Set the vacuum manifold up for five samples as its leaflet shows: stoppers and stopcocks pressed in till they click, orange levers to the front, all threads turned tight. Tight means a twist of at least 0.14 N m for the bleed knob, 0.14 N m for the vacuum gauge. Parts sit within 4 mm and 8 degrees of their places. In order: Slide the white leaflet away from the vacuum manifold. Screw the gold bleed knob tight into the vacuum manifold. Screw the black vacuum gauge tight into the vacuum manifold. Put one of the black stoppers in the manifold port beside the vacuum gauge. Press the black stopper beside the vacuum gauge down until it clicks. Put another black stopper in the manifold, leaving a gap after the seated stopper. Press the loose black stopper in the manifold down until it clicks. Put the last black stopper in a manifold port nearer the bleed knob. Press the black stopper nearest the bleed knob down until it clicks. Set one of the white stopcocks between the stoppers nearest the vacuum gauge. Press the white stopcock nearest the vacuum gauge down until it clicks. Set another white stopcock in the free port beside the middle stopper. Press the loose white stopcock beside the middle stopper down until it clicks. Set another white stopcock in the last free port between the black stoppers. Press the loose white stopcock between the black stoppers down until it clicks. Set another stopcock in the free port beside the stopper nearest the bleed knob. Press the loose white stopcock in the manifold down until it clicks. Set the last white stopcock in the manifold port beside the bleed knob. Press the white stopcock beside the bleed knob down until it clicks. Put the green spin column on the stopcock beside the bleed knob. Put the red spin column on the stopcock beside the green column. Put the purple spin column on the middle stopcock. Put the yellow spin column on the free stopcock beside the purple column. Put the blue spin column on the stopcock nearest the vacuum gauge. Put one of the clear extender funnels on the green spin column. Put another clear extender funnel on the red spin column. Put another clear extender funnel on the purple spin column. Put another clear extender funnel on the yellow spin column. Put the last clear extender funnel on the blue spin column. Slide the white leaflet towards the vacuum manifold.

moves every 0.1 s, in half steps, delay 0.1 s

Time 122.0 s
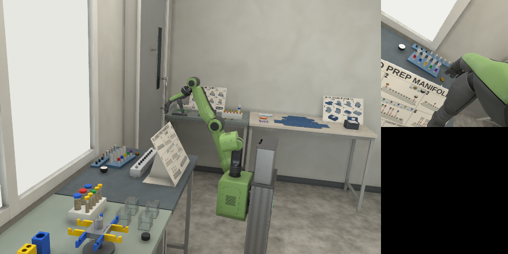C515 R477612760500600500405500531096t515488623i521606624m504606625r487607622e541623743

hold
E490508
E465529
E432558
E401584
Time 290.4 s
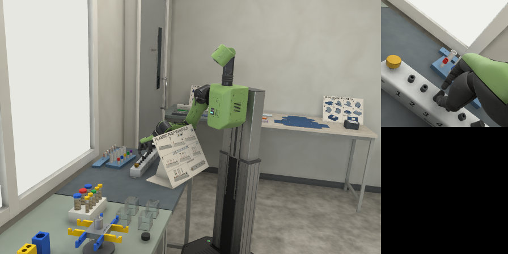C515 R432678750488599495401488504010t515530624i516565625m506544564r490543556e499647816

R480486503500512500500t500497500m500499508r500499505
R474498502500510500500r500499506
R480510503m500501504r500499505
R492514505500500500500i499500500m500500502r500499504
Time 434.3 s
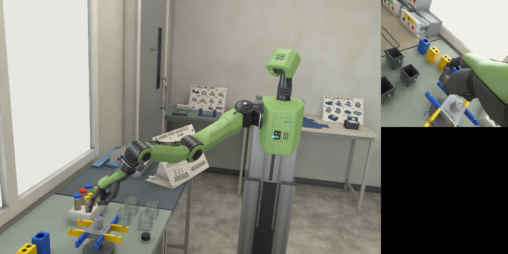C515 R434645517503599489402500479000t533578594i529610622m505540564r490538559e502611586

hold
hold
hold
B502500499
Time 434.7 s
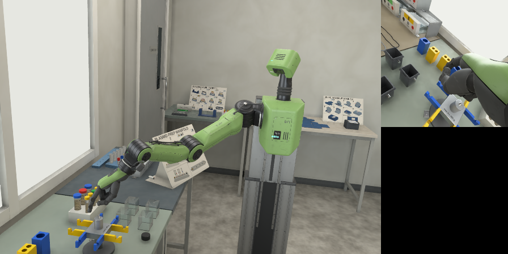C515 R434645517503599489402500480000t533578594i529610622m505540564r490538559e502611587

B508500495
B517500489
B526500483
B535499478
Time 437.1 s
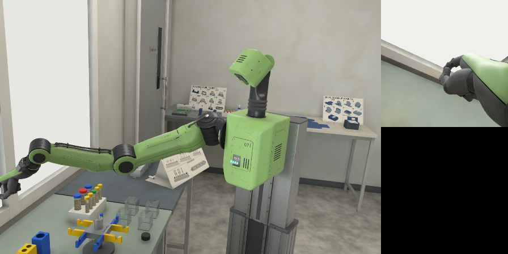C515 R350646518497599489404500529000t533578594i529610622m505540564r490538559e442611547

R502498507 B488500463
B484500450
R498500506 B480501439
R499498504 B477501430
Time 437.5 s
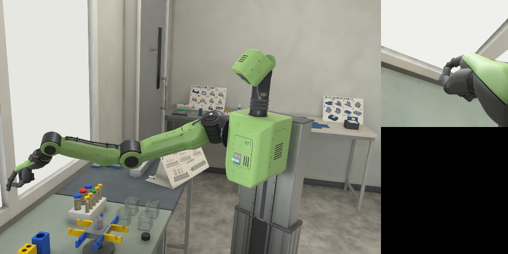C515 R352646551496599490409500541000t533578594i529610622m505540564r490538559e447611568

B475502424
B474502421
B474502421
B475502424
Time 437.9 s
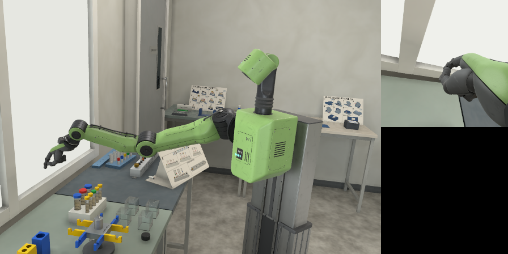C515 R365645607493599490420500560000t533578594i529610622m505540564r490538559e461610601

B476502428
B479502437
B483501449
R499500496 B487501462
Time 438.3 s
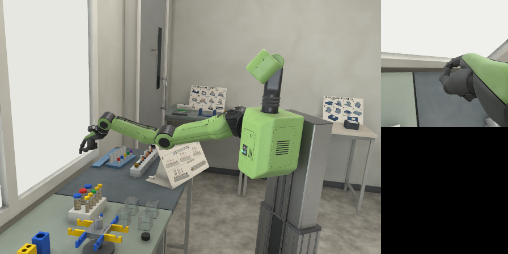C515 R385645650491599492433500574000t533578594i529610622m505540564r490538559e478610626

R498502492 B491501475
B496501489
R498502494
hold
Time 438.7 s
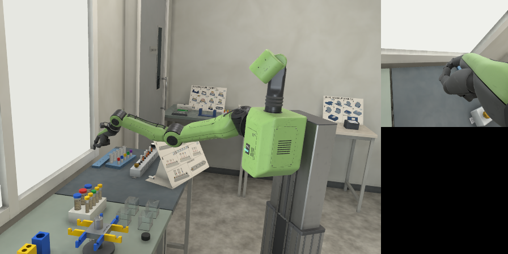C515 R391645660491599492436500577000t533578594i529610622m505540564r490538559e484611632

hold
hold
hold
hold
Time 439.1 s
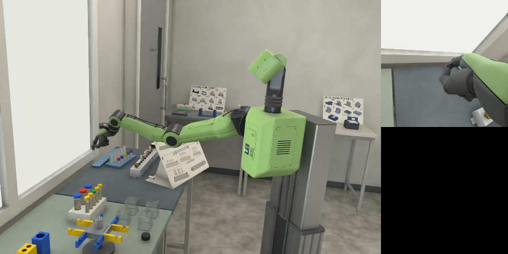C515 R391645659491599492436500577000t533578594i529610622m505540564r490538559e483611632

hold
R518514512500512500500 B500500500
R538528527500524500500
R552538538500532500500
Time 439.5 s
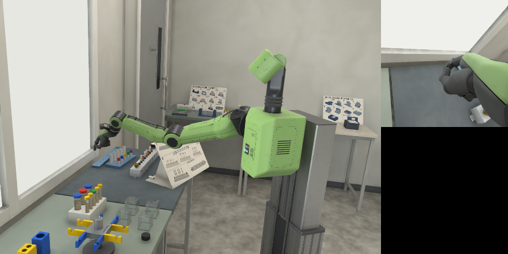C515 R394648661490599493443500582000t533578594i529610622m505540564r490538559e486615634

R557540541500534500500
R556542539500534500500
R556540539500536500500
R554538537499536498500
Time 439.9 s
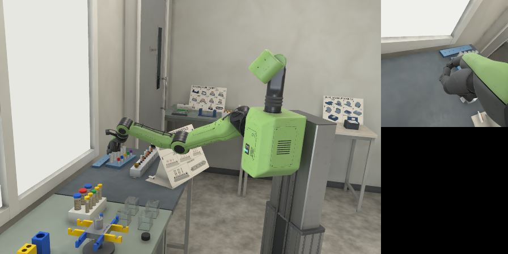C515 R406657670488599496466500594000t533578594i529610622m505540564r490538559e494623640

R554538537499534498500
R551538536500534500500
R549536534500534500500
R548534532500534500500
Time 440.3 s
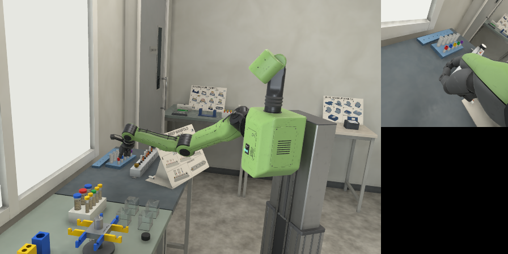C515 R417665678488599499491500600000t533578594i529610622m505540564r490538559e499626645

R548532532499534498500
R546532531499534498500
R543530530500536500500
R541530528500536500500
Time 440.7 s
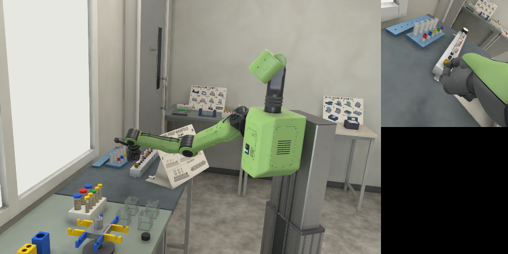C515 R426672684488599502517500599000t533578594i529610622m505540564r490538559e502628647

R541528528500534500500
R538528527500534500500
R538526527500534500500
R538526525500536500500
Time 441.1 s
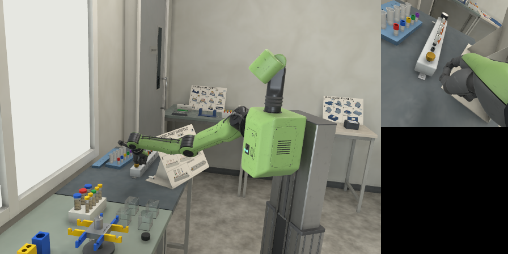C515 R435678691489599505542500591000t533578594i529610622m505540564r490538559e502627647

R538526525500534500500
R538528525500534500500
R538528527500534500500
R538526525500530500500
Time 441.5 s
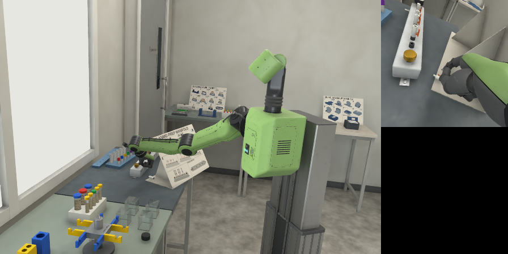C515 R443685696491599507564500577000t533578594i529610622m505540564r490538559e500625647

R533522522500526500500
R522514513
R507504504500504500500
R502500499
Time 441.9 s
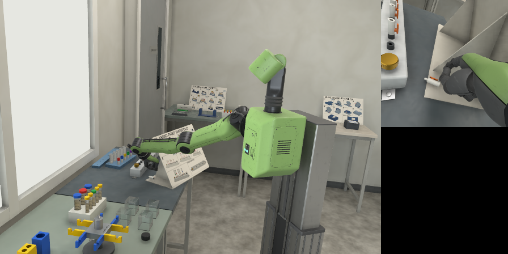C515 R447688699492599508572500569000t533578594i529610622m505540564r490538559e499623647

hold
R500502500500498500500
R497520505500484500500
R494538510500472500500
R496544507500474500500
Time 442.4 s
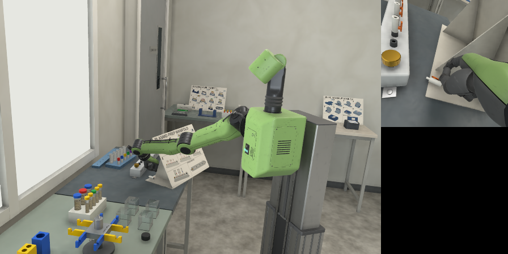C515 R447692700491599507565500576000t533578594i529610622m505540564r490538559e500625647

R501538502500484500500
R503528497500490500500
R503518497500494500500
R498508494501496502500
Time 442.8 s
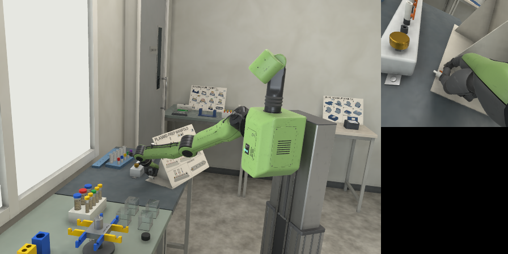C515 R447698701491599506558500582000t533578594i529610622m505540564r490538559e501628646

R493502489501496502500
R492500488500496500500
R494500487500496500500
R494500487500496500500
